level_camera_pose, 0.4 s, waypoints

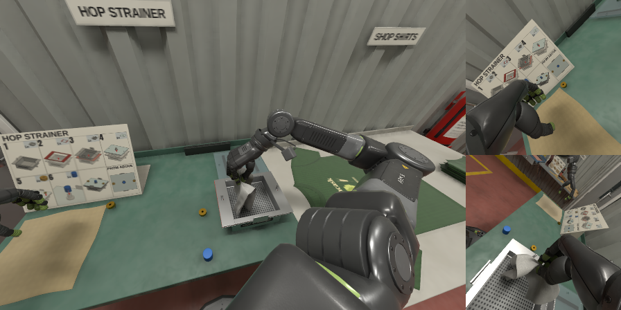R 26 392 340, -3 100 0, -97 -3 -22, 0, tips 15 35 124, 21 50 126, 2 50 125, -13 48 122, -28 49 110. L -536 399 208, 0 100 4, 1 4 -100, 54, tips 15 -13 124, 21 -81 125, 4 -81 125, -13 -81 122, -27 -84 109. Base. Head -43 39. Camera 570, 1 64 77, 100 -1 0
R506598335497600500403497478000t500500500i500500500m500500500r500500500l500500500 L366600302500600504501504400054t500500500i500500500m500500500r500500500l500500500 B500500500 E500500

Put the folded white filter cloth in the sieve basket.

R516614337490599498403490478000t505539480i498477488m504489494
